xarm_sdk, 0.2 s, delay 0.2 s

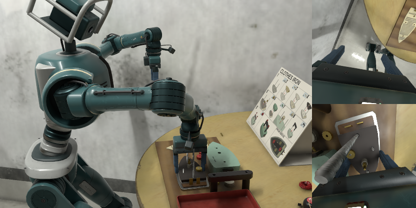R 413 -149 814, -1 1 -100, -100 0 1, 84. L 341 297 1009, 0 1 -100, 0 -100 -1, 110. Base. Camera 203 -1235 1467, 9 93 -35, 99 -10 -4
right.set_servo_cartesian([413.0, -148.8, 814.0, 179.7, 0.4, -90.0])
right.set_gripper_position(649)
left.set_servo_cartesian([340.7, 297.0, 1008.6, -179.7, 0.1, 0.0])
left.set_gripper_position(850)
base.move(0.0, 0.0, 0.0)

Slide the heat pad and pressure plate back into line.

right.set_servo_cartesian([412.5, -149.7, 815.0, 179.7, 0.4, -90.1])
right.set_gripper_position(758)
left.set_servo_cartesian([340.4, 297.0, 1008.3, -179.7, 0.1, -0.1])
base.move(-0.2, 0.1, 0.0)
